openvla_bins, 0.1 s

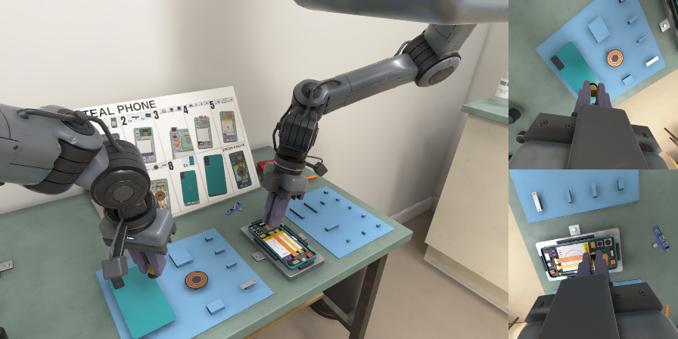R 40 113 781, -25 92 32, -57 -40 72, 10. L -171 159 581, 1 73 68, 98 12 -14, 14. Base. Camera 521, 4 -88 -47

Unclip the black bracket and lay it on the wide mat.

125 128 126 128 128 128 22 128 128 128 128 128 128 0 128 128 128
